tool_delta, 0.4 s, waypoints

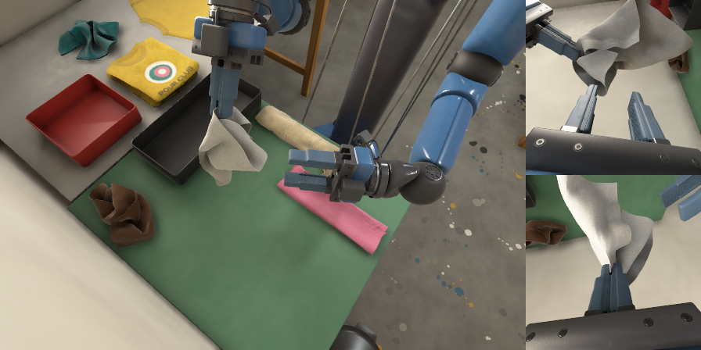R -60 369 313, -15 77 -62, 87 -18 -45, 3. L 57 453 252, -99 -6 9, -8 96 -27, 43. Base. Camera 1503, 1 88 47, 100 -1 0

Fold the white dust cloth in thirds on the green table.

R501500500501500499501 L530488519500477511498 B499501500
